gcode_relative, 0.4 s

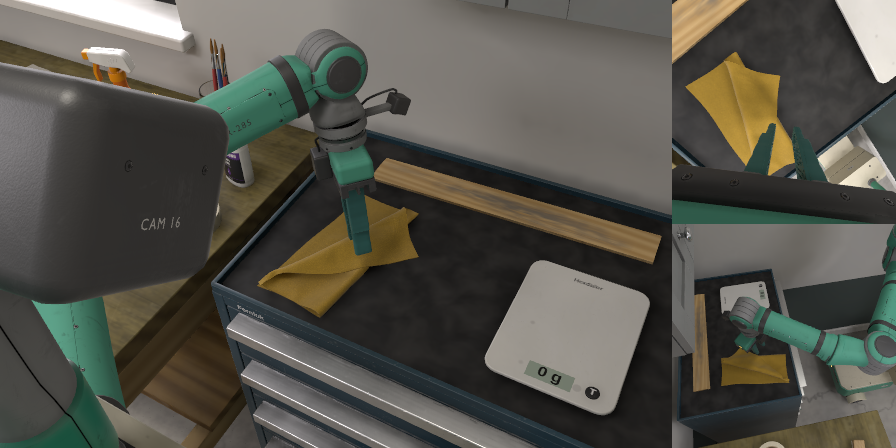R 639 161 1043, -6 -12 -99, -71 -69 13, 28. Camera 45 -218 1744, 59 42 -69, 51 -86 -8

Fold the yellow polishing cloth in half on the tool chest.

G91 G1 X30.1 Y-46.7 Z-15.4 A4.2 B-2.4 C-13.7 S28.2
